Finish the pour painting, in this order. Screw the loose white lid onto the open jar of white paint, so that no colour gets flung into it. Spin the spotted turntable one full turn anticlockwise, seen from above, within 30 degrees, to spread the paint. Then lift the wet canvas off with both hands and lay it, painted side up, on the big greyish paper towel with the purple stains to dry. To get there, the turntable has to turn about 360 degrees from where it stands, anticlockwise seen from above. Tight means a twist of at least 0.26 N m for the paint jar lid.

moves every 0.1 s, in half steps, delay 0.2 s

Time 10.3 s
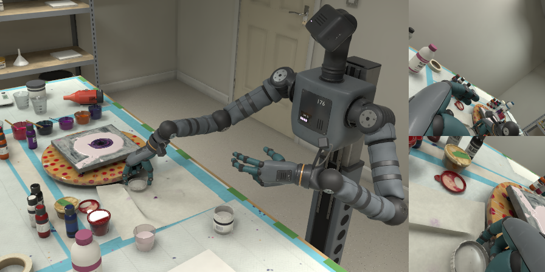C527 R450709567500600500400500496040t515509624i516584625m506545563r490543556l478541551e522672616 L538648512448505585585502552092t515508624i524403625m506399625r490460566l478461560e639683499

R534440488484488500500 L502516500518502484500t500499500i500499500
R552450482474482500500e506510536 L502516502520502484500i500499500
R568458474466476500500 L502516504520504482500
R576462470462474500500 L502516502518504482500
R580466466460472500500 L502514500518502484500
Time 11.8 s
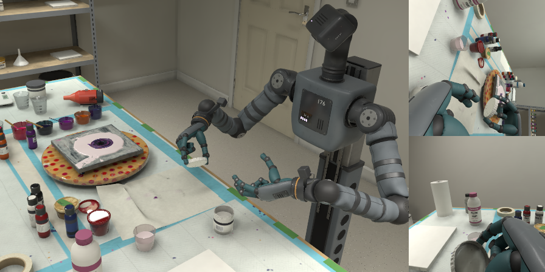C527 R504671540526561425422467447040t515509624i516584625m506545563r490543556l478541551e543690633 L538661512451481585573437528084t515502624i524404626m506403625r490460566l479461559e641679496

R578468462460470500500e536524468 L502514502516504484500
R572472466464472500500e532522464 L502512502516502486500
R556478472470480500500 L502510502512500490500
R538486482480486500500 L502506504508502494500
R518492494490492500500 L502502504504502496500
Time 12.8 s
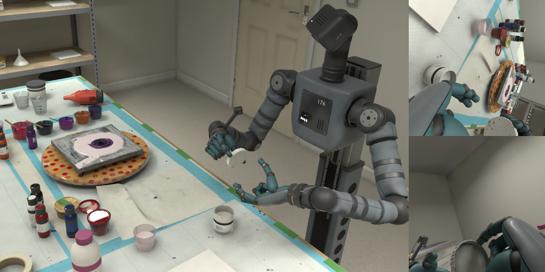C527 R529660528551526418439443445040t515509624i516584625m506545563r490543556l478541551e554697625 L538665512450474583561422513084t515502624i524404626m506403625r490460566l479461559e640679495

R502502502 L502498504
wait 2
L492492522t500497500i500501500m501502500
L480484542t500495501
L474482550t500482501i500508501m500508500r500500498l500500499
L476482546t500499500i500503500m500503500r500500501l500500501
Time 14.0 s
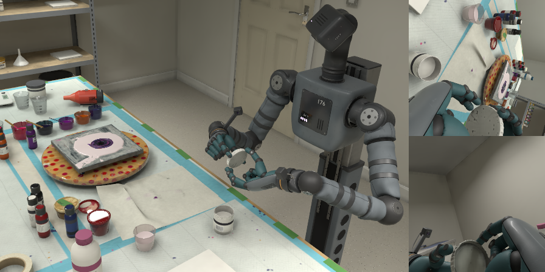C527 R529660528551526418439443445040t515509624i516584625m506545563r490543556l478541551e554697625 L531661524450474583561422513066t515491625i524410626m506410625r490460565l479461559e634680495

hold
Lt500494500i500506500m500505500
hold
Lt500494500i500506500m500505500
Lt500495500i500506500m500505500
Lt500495500i500501500m500505500
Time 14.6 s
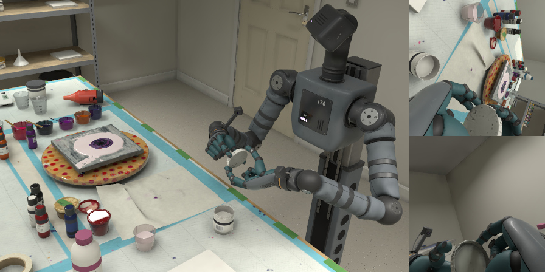C527 R529660528551526418439443445040t515509624i516584625m506545563r490543556l478541551e554697625 L531661525450474583561422513066t515494624i524413625m506412625r490460566l478461560e633680495

Lt499500500m500501500
Lt500491500i500505500m500504499r500500499l500500499
Lt501481499i499511500m500509499r500500497l501500497
Lt502473496i499515499m500513498
Lr500500497l501499497
Lt502473496i499515499m500514498r500500497l501499497
Lr500500497
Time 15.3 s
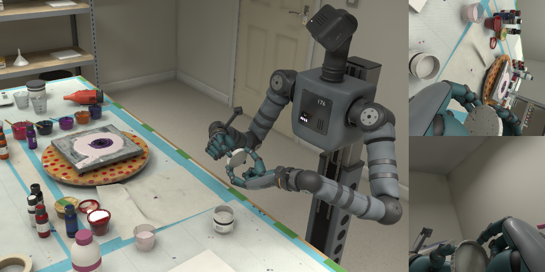C527 R529660528551526418439443445040t516509624i516584625m506545563r490543556l478541551e554697625 L531661525450474583561422513059t515489624i524416625m506415625r490460563l479461557e633680495

Lr500500497l500500498
R502500502
Lr500499497l500500498
Rt500509500i500491500
Rt500499500i500499500
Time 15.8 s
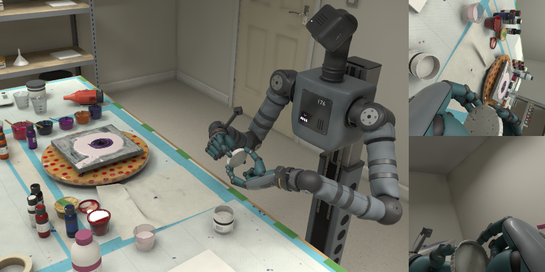C527 R529660528551526418439443445040t516509624i516584625m506545563r490543556l478541551e554697625 L531661525450474583561422513059t515489625i524416625m507415625r490460559l479460554e633680495

Ri500501500 Lr500499499l500499499
Rt500499500i500501500
Rt500498500i500502500
Rt500497500i500502500 Lr499499499l500499499
Rt500493500i500507500m500499504r500500503l500500502
Rt499494500i500505500m500498507r500499504l500499503
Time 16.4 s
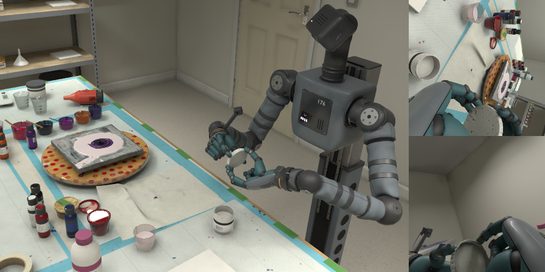C527 R529660528551526418439443445045t516507624i515588626m506545563r490543556l478541551e554697625 L531661525450474583561422513059t515489625i524416625m507416625r490459557l478459552e633680495

Rm500498507r500498507l501498506
Rm500500506
Rm500500505r499501503l500500503
Rr500500502l500500502
Rm500500502r500500502
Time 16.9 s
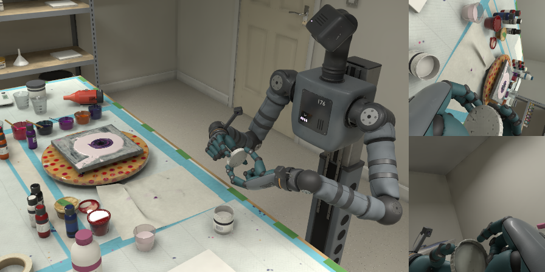C527 R529660528551526418439443445052t515500624i515593626m506543570r490541563l479539556e554697625 L531661525450474583561422513059t515489625i524416625m507416625r490458556l478458551e633680495

Rr500499502
Rl501500501
Rr500499501
hold
R500498502l500500501
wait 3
R494496516t500494500i499506500
R484494528t500489499i500511499
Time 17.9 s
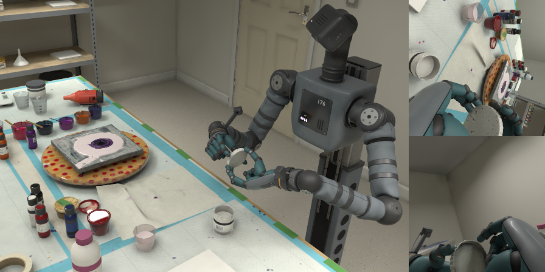C527 R528660528551526418439443445053t515500624i515593626m506543574r490540566l479539560e554697625 L531661525450474583561422513059t515489625i524416625m507416625r490458556l478458551e633680495

R478500532504504496500t500489498i500511498 Lt503473495i498515498r500499500
R474514528510510490500 L502500502
R478534510518518482500 L504502498
R484552490526522476500 L506504494498498500500
R490562480530524474500 L510506494490498492500
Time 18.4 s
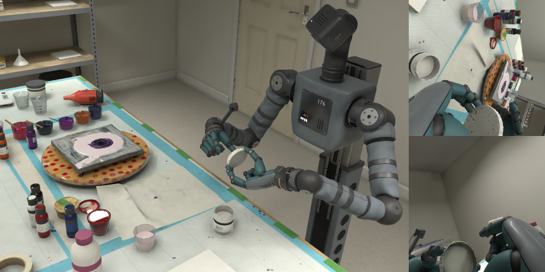C527 R523662534548528417433450445071t515488623i515605624m506543574r490540566l479539560e553696631 L531661525450474583561422513058t516490625i524416625m507416625r490457556l478458551e633680495

R490566478530526474500 L514506498482496482500
R488568480528526474500 L520506506470494472500
R488574482526524476500 L524508514460494464500
R488582488522520480500 L522508518456492460500
R488586494518516484500e514504496 L522508518456492460500
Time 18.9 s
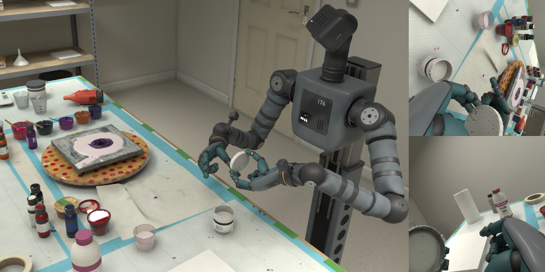C527 R519680529536540416413483454072t515488623i515606624m506543574r490540566l479539560e559699626 L535664525445498583547417529058t517490624i524416625m507416625r490457556l478458551e634671489

R490574500514510488500e504500506 L520506520456492460500t500473496
R494552502510506492500e504502502 L518506520458492462500
R498528502504504496500 L512504512474494476500
hold
hold
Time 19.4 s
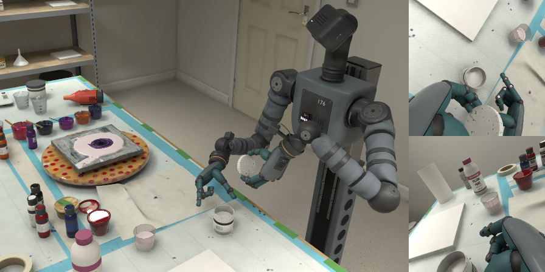C527 R516700527533547418407500463072t515488623i515606624m506543574r490540566l479539560e562700626 L540668528447549569515425564059t516490624i524416625m507416625r490457556l478458551e619659484

L502500502500502500500
R500498502 L502500502
hold
Ri502500500m499500508
Ri505500500m499508528
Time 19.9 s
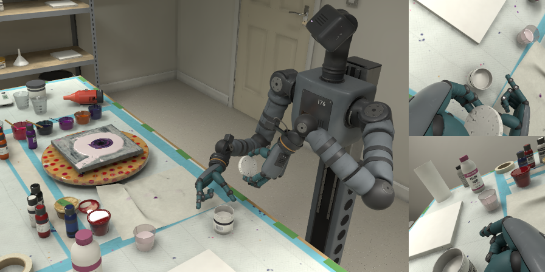C527 R516700527533547418407500463072t515488623i515606624m506543574r490540566l479539560e563700626 L540668528448551568513426565059t515490624i524417625m507416626r490457556l478458551e619659484

Ri507500501m499535546
Ri506501500m501557539
Ri502500500m501552520
Ri502500500m501530503
Ri501500500m500512500
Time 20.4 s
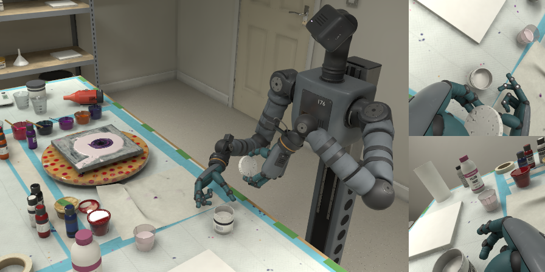C527 R516700527533547418407500463093t515488623i523606624m506587625r490540566l479539560e563700626 L540668528448551569513426565059t515490624i524417625m507416626r490457556l478458551e619659484

Rm500504500
hold
hold
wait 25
R512514484t500509502i500493501m500497500e502500490 L508504508482496484500
R524530466t500511502i500487501m500491500e500500488 L516508516462492466500e422448508
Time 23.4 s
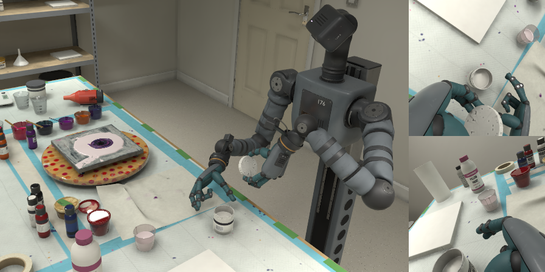C527 R516700527533547418407500463096t515488623i524606624m506606625r490540566l479539560e563700626 L540668528448551569513426565059t515490624i524417625m507416626r490457556l478458551e619659484

R526534462t500510501i500487501m500488500e496500488 L518508518454492460500e412420510
R522530466t500506500i500494500m500488500e492500488 L518510518454492458500e418406518
R518522470t500505500i500497500m500495500e488498488 L518510518456492460500e420404530
R512516476t500502500m500499500e488496490 L516510516458492462500e430410540
R508508488t500508500i500496500m500498500r500500499l500500499e492498494 L512506510474494476500e458444530
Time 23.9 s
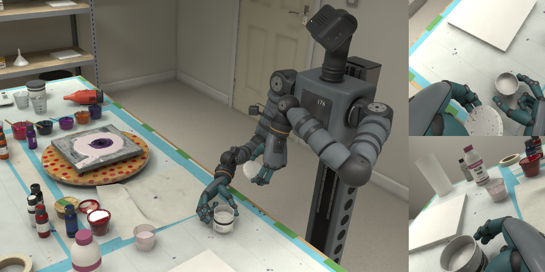C527 R521708518533547418407500463077t515500624i524592625m506593625r490540566l479539560e562700624 L545672531466585541488453588059t515490624i524417625m507416626r490457556l478458551e601643487

R504502498t500501500i500499500r500501500l501500500e496500496 Le488482510
Rr500501500e496500498
Rt500498500r500500501
R502498500i500501500
hold
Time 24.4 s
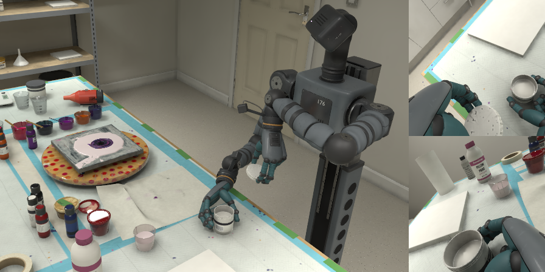C527 R522709516533547418407500463071t515503624i524590625m506590625r490541566l479539560e561700623 L547673532478594526480470593059t515490624i524417625m507416626r490457556l478458551e592631493

Rt500505500i500494500m500495500
Ri500495500
Rt500505500i500495500m500495500
Rt500505500i500495500m500495500
Ri500495500m500495500
Rt500504500i500495500m500495500
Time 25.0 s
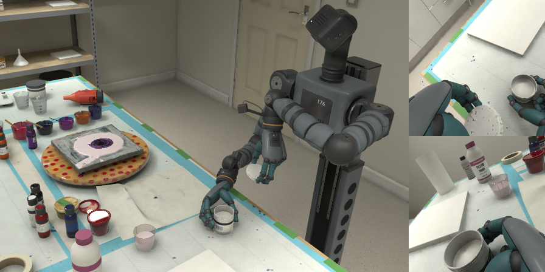C527 R522709516533547418407500463059t515509624i524583625m506584625r490540567l479539560e561700623 L547673532478594526480469593059t515490624i524417625m507416626r490457556l478458551e592631492

Rt500501500i500499500m500499500
Rt501517498i499493499m500493498r500500498l500500499
Rt502534493i499485498m500485496r500500497l500500497
Rt504545487i498479496m500479494r500500497
Rt504543487r500500497l500500497
Rt504544486i498476495m499476493r500500497
Rr500500497l501501498
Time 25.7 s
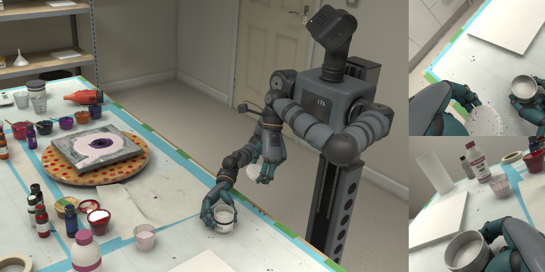C527 R522709516533547418407500463052t515514624i523580625m507582625r490540563l479539557e561700623 L547673532478594526480469593059t515490624i524417625m507416626r490457556l478458551e592631492

Rr500500497l501501498
hold
R502492502r500501497l500500498 L506504506488498490500e484478514
R502480502 L512510514470496474500e456438548
R500464502l500500498 L512510516464494468500e448426566
R502450504 L510508512470494474500e460442562
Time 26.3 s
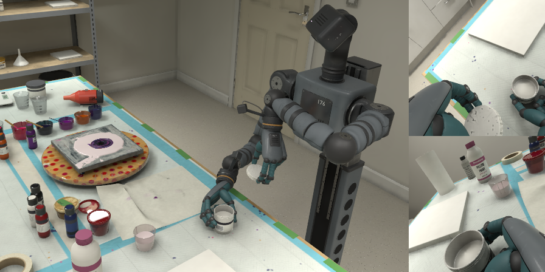C527 R522708516533547418407500463052t515514624i523580625m506581625r491540558l479540553e561700623 L548675532483597520477477595059t515490624i524417625m507416626r490457556l478458551e587625497

R510448508500504500500r499501499l500501499e496500496 L508506506480496484500e476470542
R520460516500506500500e502500508 L506502500492498492500e490492518
R534478528500510500500e524504524
R548494542500514500500r500501499l500501499e546506538 L504500500
R558504552500516500500e568506546
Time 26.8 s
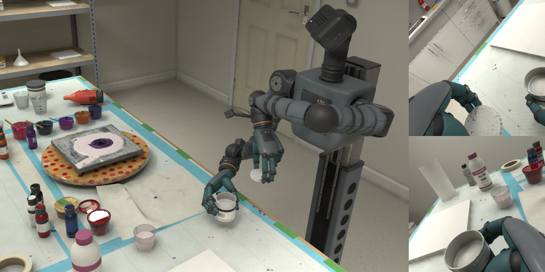C527 R524697519530547417406500467052t515514624i523580625m506581625r490542557l479541552e563700625 L550676533500600500471500596059t515490624i524417625m507416626r490457556l478458551e581616507

R562512558500520500500e580500552
R556512554500518500500e576494550
R544510542500514500500e560490538
R528506524500508500500e536492524
R512502508e512496510
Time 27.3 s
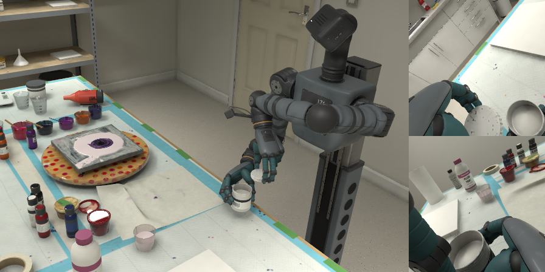C527 R537699532516547413402500482052t515514624i523580625m506581625r490542556l478542551e580700636 L550676534500600500472500596059t515490624i524417625m507416626r490457556l478458551e581617507

R504500502e498500502
Re496502500
hold
hold
R502500500
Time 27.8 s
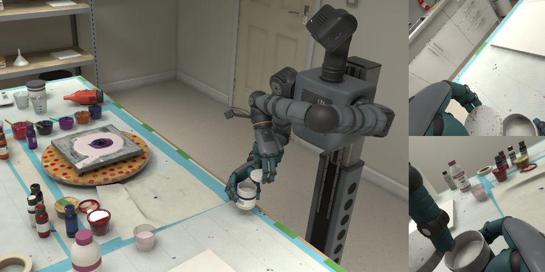C527 R541700535513547413401500485052t515514624i523580625m506581625r490542556l478542551e585699639 L550676533500600500472500596059t515490624i524417625m507416626r490457556l478458551e581617507

R504500498 L504498500
R504500498
hold
Lt502472495i498514499m500512497
hold
L500502500
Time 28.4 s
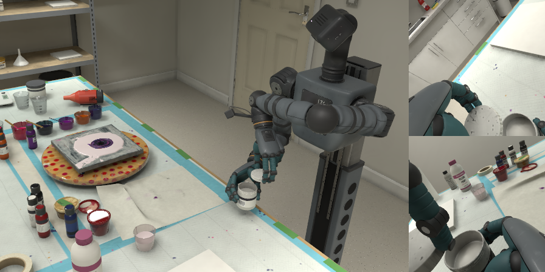C527 R541700535513547413401500485052t515514624i523580625m506581625r490542556l478542551e585699639 L551676533500600500472500596059t515490624i524417625m507416625r490457556l478458551e581617507

L486508500506500496500e498496504
L468518500514500492500e496494508
L460528498518500492500e492500512
L462534498518500492500e490506512
L474528496516500492500
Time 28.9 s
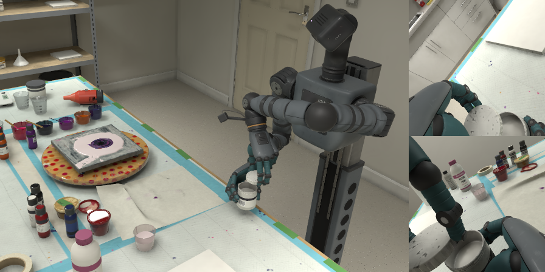C527 R541700535513547413401500485052t515514624i523580625m506581625r490542556l478542551e585699639 L546679534504600507471495596059t516489624i523416625m506416625r490457556l478458551e580616508

L486522496512500494500
L496516498508500498500
L502510500
L504504504500500500500
L506502506
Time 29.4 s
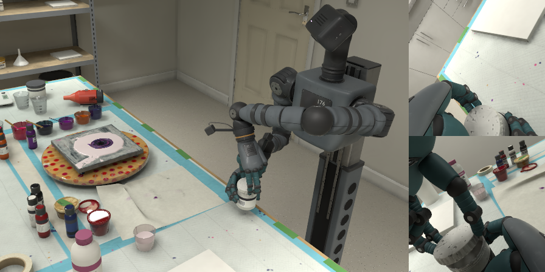C527 R541700535513547413401500485052t515514624i523580625m506581625r490542556l478542551e585699639 L540686533510598519471485594059t516489624i523416625m506416625r490457556l478458551e579619509

L506502508496500502500
L508500508492500504500
L506502508488500508500
L506504506484500510500
L506504504484500510500e490508512
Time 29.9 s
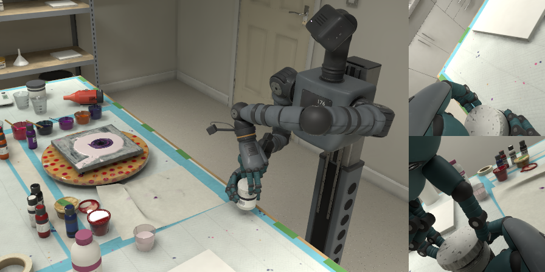C527 R541700535513547413401500485052t515514624i523579625m506581625r490542556l478542551e585699639 L541687535507599513471490595058t516489624i523416625m506416625r490457556l478458551e578619510

L504504502484500508500e492518506
L502504500488500506500
L502504500492500504500t500473496i499515499e496514502
hold
hold
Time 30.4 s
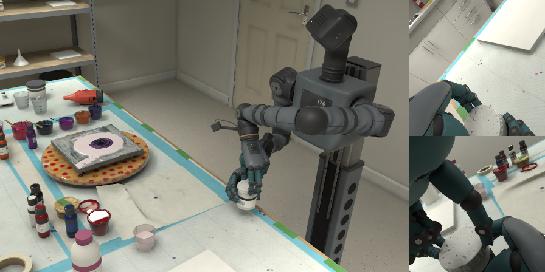C527 R541700535513547413401500485052t515513624i524579625m506581625r490542556l478542551e585699639 L541688535500600501472499596059t516490624i523416625m506416625r490457556l478458551e576622512

hold
R502498502500498500500 L504500498500516500500
R502498502500494500500 L502500500500536500500e508480494
R500498500500490502500 L502500500498556500500e514464492
R500498500500488502500 L502500500498570500500
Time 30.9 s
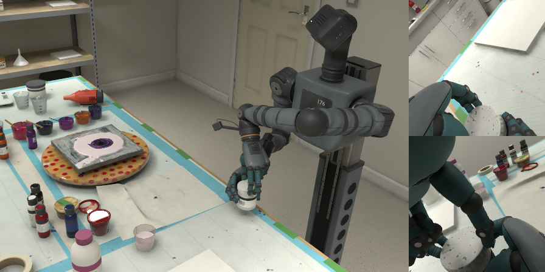C527 R541700535515547413401501483052t515514624i523579625m506581625r490542556l478542551e584699640 L541688535500600501484499599059t516490625i524417626m506417625r490457556l478458551e577620511

R500498500500488500500 L502500500500576500500
R500498500500488500500 L502500500500578500500
R502498500500488500500 L502500500500578500500
R502498502500486500500 L502500500500576500500
R502498500500486500500 L502500500500576500500t499472495m500511498
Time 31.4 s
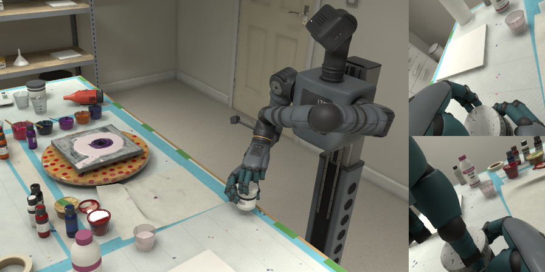C527 R541700535524547415404500472052t515514624i523579625m506581625r490542556l478542551e574698643 L541689535500600500553500585058t516490625i524417626m506416625r490457556l478458551e585615503

R502498500500488500500 L502500502500578502500
R502498500500488500500 L502500502500578502500e558498456
R502498500500486500500t506544486m499477494r500501500 L502500502498576500500
R500498500500486500500 L502498502498576500500
R500498500500488500500 L502500502500578502500e552496474
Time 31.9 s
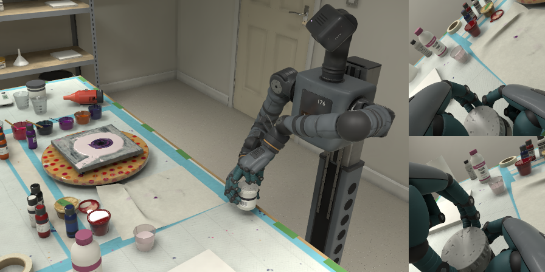C527 R541700534535547419408500461051t514514624i523579625m506581625r490543556l478542551e563694647 L541689535501600500596499528058t514490624i524417626m506416625r490457556l478458551e600614491

R502498500502488500500 L502500502502574502500
R502498500502488500500 L502500502502570500500
R500498500500490500500 L502500504500562502500t503473495m500512498
R500498500500492498500 L500498504500554504500
R502498500500492498500 L500498502500550502500e504522490
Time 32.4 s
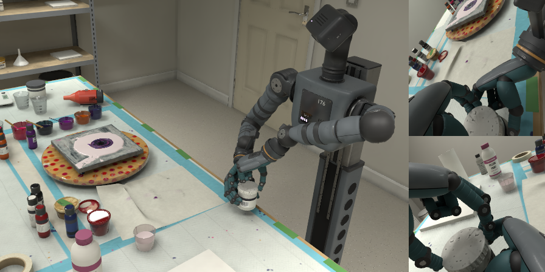C527 R541700534543547423413500451051t514514624i523579625m505581625r490543556l478542551e554691649 L541689535501600500593499463058t514490624i524417626m506416625r490457556l478458551e609611487

R502498500500492500500 L500498504500550502500e506562476
R502500498500490500500 L504500504500558502500e504588474
R504500498500490500500 L504500504502564502500
R502498500500488500500 L504500504502570500500
R502498500500488500500 L504500504500576500500
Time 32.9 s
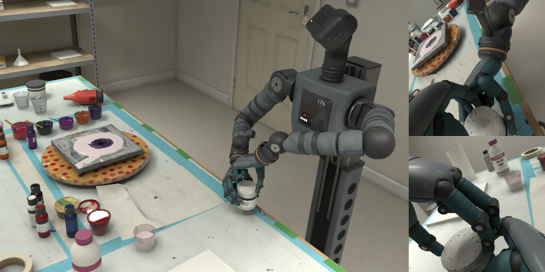C527 R541700535549547427417500444051t515514624i523579625m505581625r490543556l478542551e547687650 L541689535500600499562499422058t515491624i524417626m506417625r490457556l478458551e609624483

R502498498500488500500 L504500504500578500500
R502498498500486500500e460470496 L506500504500580500500
R502498500500486500500 L506500506502580500500
R500498500500488500500 L506502506502580500500e434512542
R502498498500488500500 L506502504500580498500
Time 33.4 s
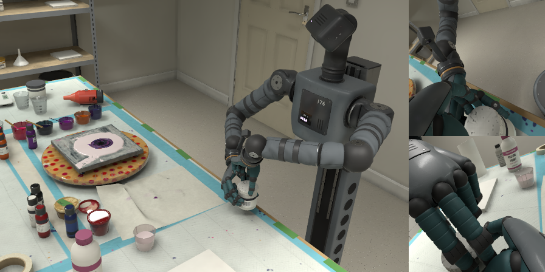C527 R541700535558547434425500434051t516513624i523579625m505580625r490543556l478542551e538680650 L541689535499600499496499400058t516491624i524417626m506417625r490457556l478458551e597633488

R502498498500488500500 L506500502498580498500
R500498498500488500500e468470490 L508500502500570498500
R500498498500490500500 L508500502500558498500t497472496i499513499e458496542
R500498498500492502500t501545485m500479494 L508502502500546498500e470492534
R502496498 L510500502498536500500t492472496m501508499
